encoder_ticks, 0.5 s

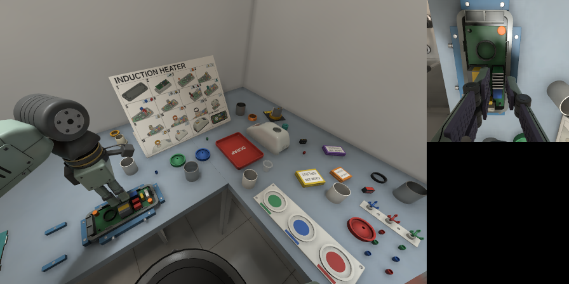R joints -95 105 68 129 64 97 36, 526 147 72, 0 0 -100, 96 26 0, 22. Torso joints 583. Base. Camera 234 -27 467, 69 -24 -68, -32 -95 0
966,3247,2816,3517,2774,3148,2458,22,583,0,0,2048

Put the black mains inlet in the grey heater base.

1134,3317,2762,3530,2688,3130,2294,22,582,0,0,2048
